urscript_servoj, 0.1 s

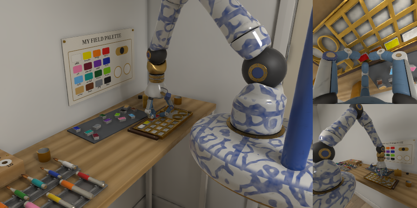R joints 4 37 -12 117 15 27 -56, 455 -98 16, 0 0 -100, 88 48 0, 24, tips 0 -21 133, 16 9 131, -17 11 133. Torso joints 531. Base. Camera -77 761 474, 49 -79 -37, -85 -53 1
servoj([0.0680, 0.6478, -0.2083, 2.0398, 0.2693, 0.4798, -0.9783])
rq_move(213)
set_thumb([0.000, -0.021, 0.133])
set_index([0.016, 0.009, 0.131])
set_middle([-0.017, 0.011, 0.133])
set_torso([0.531])
set_base([0.000, 0.000, 0.0000])

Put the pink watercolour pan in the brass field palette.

servoj([0.0406, 0.6285, -0.2261, 2.0258, 0.2663, 0.5152, -0.9391])
rq_move(208)
set_index([0.018, 0.010, 0.133])
